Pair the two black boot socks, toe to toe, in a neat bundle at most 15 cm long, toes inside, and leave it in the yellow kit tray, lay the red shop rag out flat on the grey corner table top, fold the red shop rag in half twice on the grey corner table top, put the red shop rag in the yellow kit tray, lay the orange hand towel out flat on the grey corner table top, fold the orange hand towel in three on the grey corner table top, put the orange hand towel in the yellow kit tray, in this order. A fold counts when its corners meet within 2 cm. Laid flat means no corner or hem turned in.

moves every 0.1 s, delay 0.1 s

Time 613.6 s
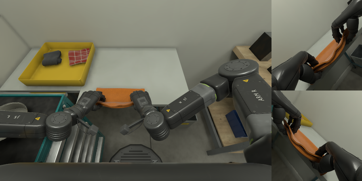C557 R501628316486591538469460586010t515534625i521559626m504558626r487555622l472551609e585574310 L460628316514592538469540414011t516468624i521442626m504442626r488446622l472448610e373564267 E500555

Rt500507500i500493500m500494500r500495500 L500498498t499494500i500507500m500506500r500505500
Rt500502499i499493499m500493499r500495500 Lt499493499i499508499m500507499
Ri499491498m500492498 Lt500493499i499509498m500508499
Rt500513496m500495497 Li499506498m500503498
Rt501525492i499488495m501494496 Lt501482495i499511496m501506497
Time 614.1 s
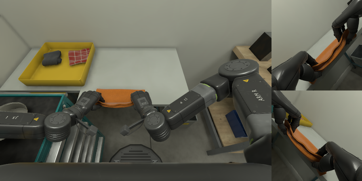C557 R501628316486591538469460586006t515532626i521554627m504553627r487547622l472549609e585574310 L460628315514591538469540414006t515467626i521446627m504447627r488452622l473451610e373564267 E500555

Rt503535487i498483493m501492495 Lt502471489i498517493m501509495
Rt504536485i498481492m501490495 Lt503465485i498521491m501511494
hold
Rt504534485
hold
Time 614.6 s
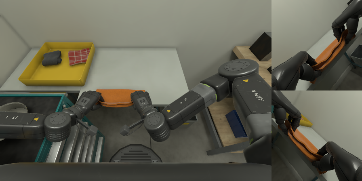C557 R501628316486591538469460586003t515537625i521555627m504554627r487547622l472549609e585574310 L460628315514591538469540414002t515464625i520447626m504446627r488453622l473451610e373564267 E500555

hold
R501494504499500499500 L501495505
R501488509498500499500 L500489511498500501500
R500477518497500499500 L499478519497501502500
R498469523495501499500e506469504 L498468524495501502500e498473502
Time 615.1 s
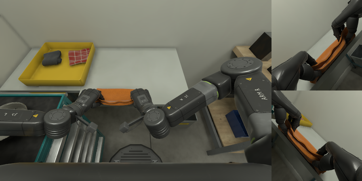C557 R501625318487592536468461587003t516537625i522555627m504554627r487547622l472549609e585572310 L460625317513592537469539413002t515464625i521447626m504446627r488453622l473451610e373563267 E500555

R492462527495503498500e497465507 L493461530495503502500e495468496
R485460527495505498500e486467510 L486459533495505503500e494467487
R477460525495507499500e476472511 L478460535495508503500e492471480
R472459523496509499500 L473460536496509502500
R469461522496510499500 L471460537497510501500
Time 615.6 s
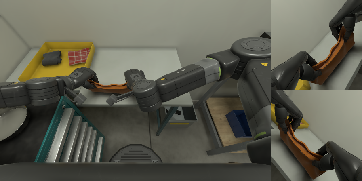C557 R494608329491595529474469592003t516537626i522555627m504554627r487547622l472549609e582558313 L453609332512595528460530413002t516464625i521447626m504446627r488453622l473451610e371549263 E500555

R469463521496510499500 L470461537497510501500e498483489
R466468521496510499500 L468466537497510502500e500488496
R461472522497510500500 L464471537497510502500e501495501
R456480522498511500500 L459479537498511502500
R451484522498511500500 L455484537498511502500
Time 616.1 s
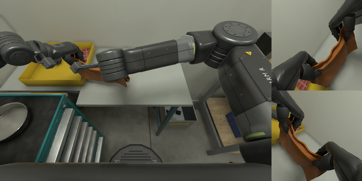C557 R477593340497597524489476596003t515537626i522554627m504554627r487547622l472549609e563550317 L438593349513597520446524419002t516464625i521447626m504447626r488453622l473451610e370542259 E500555

R451488521498510500500e439493493 L455487535498511502500
R453488520498510500500 L458487533499510501500
R465491515499508500500 L468489525499508501500
R476494510500506500500 L478493517500506501500
R489496505 L489495508
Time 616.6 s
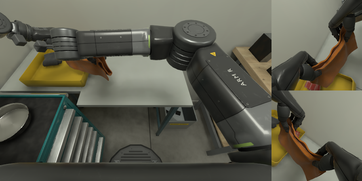C557 R457589349501598520505480598003t515537626i522554627m504554627r487547622l472549609e537548313 L419589364515598515434521428002t517464626i521447626m504447626r488453622l473451610e373543266 E500555

R497497502
L500498500500500501500
L501499499
hold
hold
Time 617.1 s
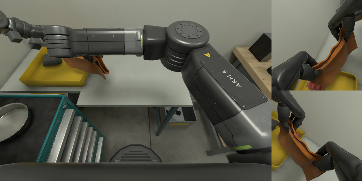C557 R454589350501598521506479598003t515537626i522554627m504554627r487547622l472549609e532547312 L417589366515598515433521429002t517464626i521447626m504447626r488453622l473451610e374543268 E500555

hold
hold
L501498499
B500500501
B504500509
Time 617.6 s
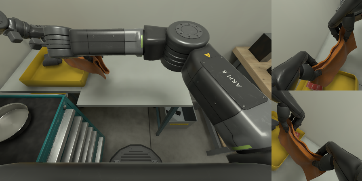C557 R454589350501598521506479598003t515537626i522554627m504554627r487547622l472549609e532548312 L417589366515598515433521429002t517464626i521447626m504447626r488453622l473451610e374543268 E500555

B512499523
B520498540
B527498554
B532499565
B535499571
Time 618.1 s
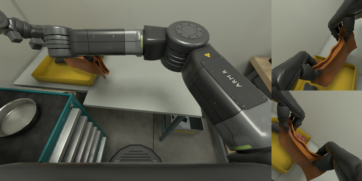C557 R454589350501598521506479598003t515537626i522554627m504554627r487547622l472549609e534548310 L417588366514598515433521429002t516464626i521447626m504447626r488453622l473451610e374543270 E500555

B535499571
B534498567
B530498559
B523499547
B515499531
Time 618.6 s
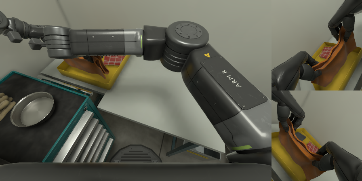C557 R454589350502598521506479598003t516537626i522554627m504554627r487547622l472549609e533548309 L417589365515598515433521429002t516464626i521447626m504447626r488453622l473451610e374543268 E500555

B507500515
hold
hold
hold
hold
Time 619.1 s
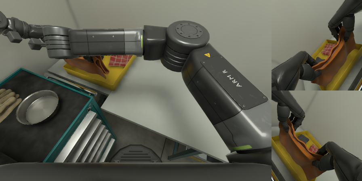C557 R454588350502598521506479598003t516537626i522554627m504554627r487547622l472549609e532547312 L417588366515598515433521429002t516464626i521447626m504447626r488453622l473451610e374543268 E500555

hold
hold
hold
hold
hold
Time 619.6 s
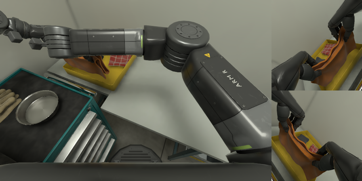C557 R454589350502598521506479598003t516537626i522554627m504554627r487547622l472549609e532548312 L417589366515598515433521429002t516464626i521447626m504447626r488453622l473451610e374543268 E500555

hold
R502499500
hold
L501499499
hold
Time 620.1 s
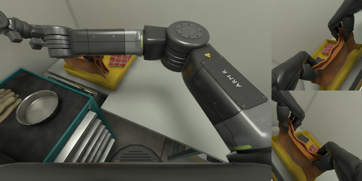C557 R454589350502598521506479598003t516537626i522554627m504554627r487547622l472549609e532548312 L417589366514598515433521429002t516464626i521447626m504447626r488453622l473451610e374543268 E500555

hold
hold
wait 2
R502502500 L502502501
R503507501499500500500 L503506502
R505515503 L504515504499499501500
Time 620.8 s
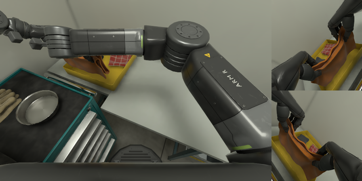C557 R454589350501598521506479598003t516537626i522554627m504554627r487547622l472549609e532548312 L417589366514598515433521429002t516464626i521447626m504447626r488453622l473451610e374543268 E500555

R505522504498499500500 L504521505499499502500
R505528504498499501500 L504528505498500502500
R504531504498499501500 L503530505499500502500
R504530506498500500500 L504530506499500502500
R506529509498500500500 L505528509499500502500
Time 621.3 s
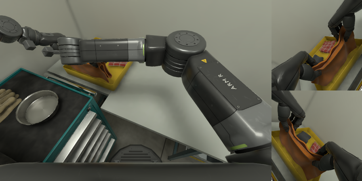C557 R456600352501598518506482598003t516537626i522554627m504554627r487547622l472549609e534554313 L418600368513598513433518428002t516464626i521447626m504447626r488453622l473451610e376546272 E500555

R508527514498500500500e503523499 L507526514499500502500e513506521
R510525518498500500500 L510524519499500502500
R512524523497500500500 L512523523498499502500
R513522525 L512522525498499502500
R513522524498500501500 L512520524499500502500
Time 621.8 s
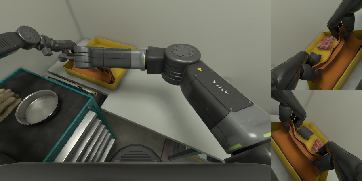C557 R459613360501599514506486599003t516537626i522554627m504554627r487547622l472549609e535563312 L422613376510599510432514428002t516464626i521447626m504447626r488453622l473451610e382549282 E500555

R512520522498500501500 L511518522499500502500
R510518518 L509514518
R509515515499499500500 L507511515
R507511511 L505507510500500501500
R505508508 L504504507
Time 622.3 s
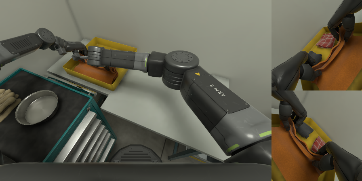C557 R463623370500599511506489599003t516537626i522554627m504554627r487547622l472549609e536568311 L426622386508599508432511427002t516464626i521447626m504447626r488453622l473451610e391555293 E500555

R503503503500500500500 L502501503
hold
L500498499
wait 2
Rt502530487i497484493m501491495r500502500l500502500 Lt502471487i499517493m501508496r499498500l499498500
Rt500513494i498497497m500502497r500507500l499507501 Lt501487494i500501499m500498498r499489501l498490501
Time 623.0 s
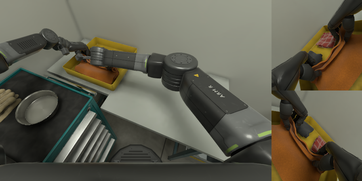C557 R464625372500599511505489599003t516537626i522554627m504554627r487547622l472549609e536569311 L427623388508599508432511428002t516464626i521447626m504447626r488453622l473451610e393557295 E500555

Rt499493499i499511499m500509498r499519502l499518501 Lt499507499i500488500m500489500r499477502l498482501
Rt500485499i501510498m500515499r500519500l500519500 Lt498514499i499483499m500486499r500483500l500482500
Rt500482500i501515499m501515500 Lt498516500i499483499m501486499r501491499l501489499
Rt500488500i500510500r501508499l501507499 Lt499511500i500489499m500490500r501494498l501493499
Rt500496500i500505500m500503500r500505500l501505499 Lt500503500i500497499m500495500l501495499
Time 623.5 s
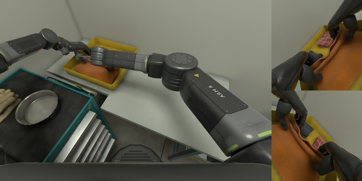C557 R464625372501599511505489599027t515525624i521567625m504568625r487566622l472569610e536569311 L426623388507599508432511427028t515475624i521431626m504433625r487433622l472432610e393557295 E500555

Rt500501500r500504500 Li500501500r500496500
Ri500499500
R501499499 Ll500499500
Lt500499500
R501499499
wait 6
L502498499
R502498498
hold
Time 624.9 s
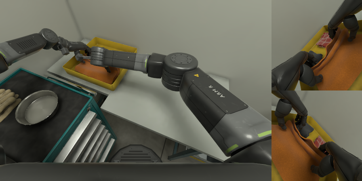C557 R464625372501599511505489599034t515522624i521571625m504572625r487572622l473574609e536569311 L427623388507599508432511427034t515478624i521429626m504428625r488428622l472426609e393556295 E500555

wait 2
R501499499
hold
R501499500501500500500 L501498499501500499500
R502499501504500500500 L502498501503500498500
R504498503508500500500e502506499 L503498504506500495500
R506497506513500499500e504512498 L504498507510500491500
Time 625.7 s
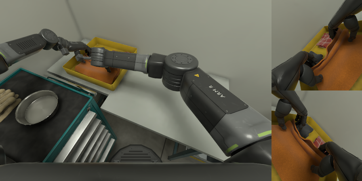C557 R464625372501599514505486599034t515522624i521571625m504572625r487572622l473574609e537569311 L427623389509599510432514428034t515478624i521429626m504428625r488428622l472426609e393557295 E500555

R507494509516500499500e506516497 L505496509512500489500
R507491511517500499500e505513498 L505492511512500488500
R506485509515500499500 L504485510510500490500e500520495
R505478505511500499500 L503478505508500493500e497513494
R502470499507500500500 L500470500505500496500e493502493
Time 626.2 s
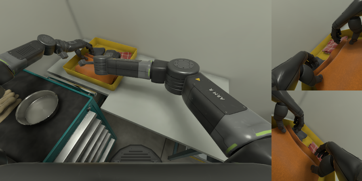C557 R467621378502593537505463593034t515522624i521571625m504572625r487572622l473574609e540574311 L429620394525593527436537432034t515478624i521429626m504428625r488428622l472426609e392566292 E500555

R501464495 L499463495
R504465488500499500500 L493462493
R512468482496496500500 L484464492499502501500
R523477474493492500500 L472469494497504503500
R533484467491489499500e552491506 L461474495495505505500
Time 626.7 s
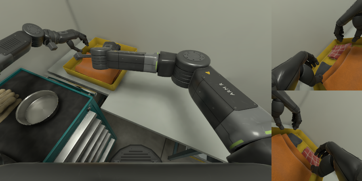C557 R469606374501592538502462592034t515522624i521571625m504572625r487572622l473574609e545568314 L425604393527592529436539434034t515478624i521429626m504428625r488428622l472426609e387562288 E500555

R540490462490487499500e557492503 L460480496495505505500
R542493461489487499500e557493499 L467485496496505504500
R536494465490489499500 L479491497
R527496473492491499500 L489494498
R516497483495494499500 L497498499499500501500
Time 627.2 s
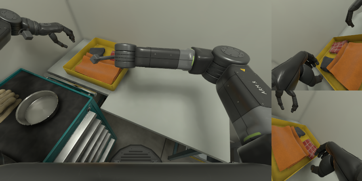C557 R486602357496597524483475596034t515522624i521571625m504572625r487572622l473574609e570565315 L409597391524595521430532437034t515478624i521429626m504428625r488428622l472426609e389557291 E500555

R507499492497497500500
R502499497 L501499499
hold
hold
R498501501499502500500 L504500497499498501500
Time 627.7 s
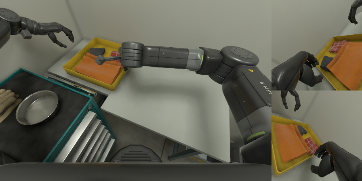C557 R488602354496598521480479596034t515522624i521571625m504572625r487572622l473574609e576565314 L409597391523595520429531436034t515478624i521429626m504428625r488428622l472426609e390557292 E500555

R493504505497505501500 L507504496497496502500
R484508510495509503500 L512508493493493503500
R478511515493512504500 L516512492489490504500
R473514518492515504500 L520515491487488505500e498487499
R472515519492516504500 L521517490486487506500e500487499
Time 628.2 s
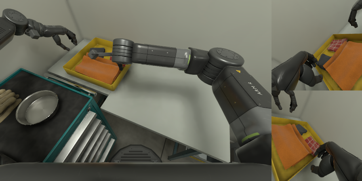C557 R482606359494599514492486599034t515522624i521571625m504572625r487572622l473574609e568567315 L413601389517598512435521427034t515478624i521429626m504428625r488428622l472426609e388556290 E500555

R472516518492516504500e453500500 L521516490487487506500e503487503
R474516518493515504500e456493499 L520517490487487505500e507490506
R479516516495512504500e462494497 L517517493489489504500
R486517512496509503500 L513519496492492503500
R494519507 L509520498496496502500
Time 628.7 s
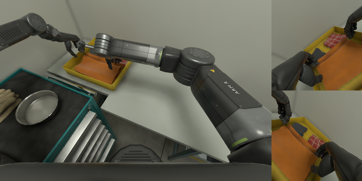C557 R469614367491600503516499599034t515522624i521571625m504572625r487572622l473574609e547567314 L421610384509599494451499413034t515478624i521429626m504428625r488428622l472426609e389550291 E500555

R499519504 L505519500
R502515502 L503515501
R501510501 L502510501
hold
R501501499
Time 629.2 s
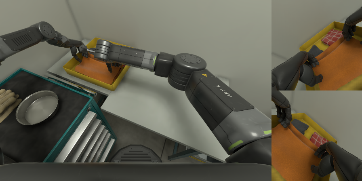C557 R468622369490599502519500598034t515522624i521571625m504572625r487572622l473574609e543571313 L423619385508599492453497412034t515478624i521429626m504428625r488428622l472426609e392553294 E500555

L501498499
R502499499
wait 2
R501500499 L501500499
R501502500 L501502499
R501505500 L502504500
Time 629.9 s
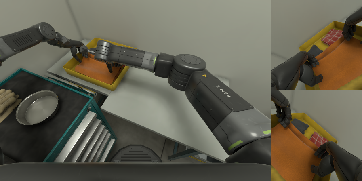C557 R468623369490599502519500598034t515522624i521571625m504572625r487572622l473574609e543571312 L423619385508599492453497412034t515478624i521429626m504428625r488428622l472426609e392553294 E500555

R502506501 L503505501
R503504503 L504503503
R505501506500501500500 L504499505
R505498507 L504495507
R505497507 L505494507
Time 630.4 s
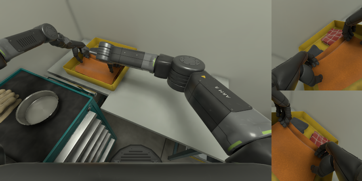C557 R470625371490599502520500598034t515522624i521571625m504572625r487572622l473574609e542572312 L424620387508599492453497412034t515478624i521429626m504428625r488428622l472426609e394555296 E500555

R504496507 L505494507
R505495507 L505495507
R504495506 L503496506
R503496504 L503497504
R502498502 L502497501
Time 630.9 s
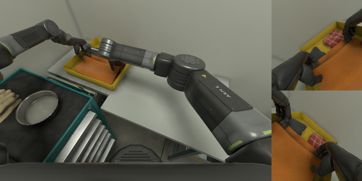C557 R471624375490599502520500598034t515522624i521571625m504572625r487572622l473574609e542571312 L425619391508599492453497412034t515478624i521429626m504428625r488428622l472426609e397555298 E500555

hold
hold
hold
R501495498 L501496498
R501490498 L501493498
R501484498 L500489498
